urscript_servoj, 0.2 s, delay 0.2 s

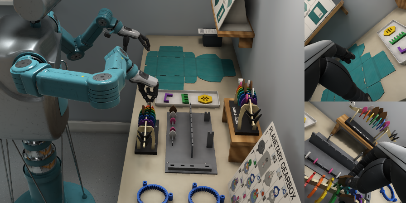R joints 106 39 -99 126 51 -88 104, 492 -134 188, 8 4 -100, 97 -22 7, 0, tips 16 38 124, 17 53 125, 6 45 63. L joints 24 39 3 137 33 -96 26, 471 307 187, 20 0 -98, -98 0 -20, 96, tips 15 12 123, 21 -106 124, 4 -106 125. Torso joints 278. Base. Camera 361 -1424 1013, 9 84 -54, 99 -11 0
servoj([1.8538, 0.6764, -1.7274, 2.1957, 0.8938, -1.5431, 1.8090]) # right
rq_move(255) # right
set_thumb([0.016, 0.038, 0.124]) # right
set_index([0.017, 0.053, 0.125]) # right
set_middle([0.006, 0.045, 0.063]) # right
servoj([0.4174, 0.6728, 0.0450, 2.3835, 0.5817, -1.6795, 0.4458]) # left
rq_move(0) # left
set_thumb([0.015, 0.012, 0.123]) # left
set_index([0.021, -0.106, 0.124]) # left
set_middle([0.004, -0.106, 0.125]) # left
set_torso([0.278])
set_base([0.000, 0.000, 0.0000])

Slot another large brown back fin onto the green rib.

servoj([1.8495, 0.6572, -1.7222, 2.1677, 0.9249, -1.5701, 1.8274]) # right
set_thumb([0.017, 0.048, 0.121]) # right
set_index([0.018, 0.043, 0.122]) # right
set_middle([0.006, 0.046, 0.062]) # right
servoj([0.4180, 0.6730, 0.0441, 2.3838, 0.5808, -1.6800, 0.4458]) # left
